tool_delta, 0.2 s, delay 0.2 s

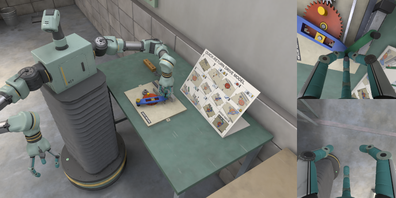R -463 922 518, 11 94 -31, -99 7 -14, 75, tips 0 -46 147, 39 23 146, -39 22 146. L 100 993 1061, 0 100 -1, 25 0 97, 10, tips 0 13 146, 11 -7 146, -10 -6 146. Base. Camera 1057, -1 70 72, 100 1 0

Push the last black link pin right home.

R500500500500500500501t500500500i500500500m500500500 L499500515500500500513t500475484i468519473m529517475 B500500500
